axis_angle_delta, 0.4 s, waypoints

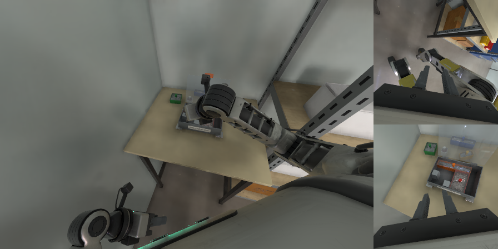R 427 -160 991, 61 1 -79, 1 -100 0, 32. L 162 59 816, -9 -56 -82, -37 -75 55, 32. Base. Head -18 50. Camera 111 -24 1340, 61 -20 -77, -31 -95 0

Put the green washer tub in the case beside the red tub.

right position: 0.2 0.2 -0.1; rotation: -0.31 0.93 -0.19 0.1
left position: 0.1 0.0 0.0; rotation: -0.28 0.96 -0.06 0.1
base: 4.2 0.3 10.2
